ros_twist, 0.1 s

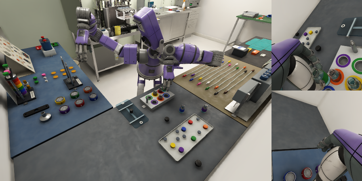R 402 -418 307, 0 0 -100, 100 0 0, 96, tips 15 -12 123, 21 106 124, 4 106 125, -13 107 122. L 434 59 122, -1 0 -100, -100 -6 1, 22, tips 15 -28 124, 24 -65 125, 6 -66 125, -10 -42 56. Base. Camera 1146 -97 672, -77 -3 -64, -5 100 1

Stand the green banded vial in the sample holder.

right_twist: {linear: {x: 0.000, y: 0.000, z: 0.000}, angular: {x: 0.00, y: 0.00, z: 0.00}}
right_gripper: {position: 0.096}
right_thumb: {thumb_x: 0.000, thumb_y: 0.000, thumb_z: 0.000}
right_index: {index_x: 0.000, index_y: 0.000, index_z: 0.000}
right_middle: {middle_x: 0.000, middle_y: 0.000, middle_z: 0.000}
right_ring: {ring_x: 0.000, ring_y: 0.000, ring_z: 0.000}
left_twist: {linear: {x: 0.038, y: -0.245, z: 0.036}, angular: {x: -0.08, y: 0.01, z: 0.77}}
left_gripper: {position: 0.007}
left_thumb: {thumb_x: 0.000, thumb_y: 0.000, thumb_z: 0.000}
left_index: {index_x: 0.000, index_y: 0.000, index_z: 0.000}
left_middle: {middle_x: 0.000, middle_y: 0.000, middle_z: 0.000}
left_ring: {ring_x: 0.000, ring_y: 0.000, ring_z: 0.000}
cmd_vel: {linear: {x: 0.000, y: 0.000}, angular: {z: 0.00}}
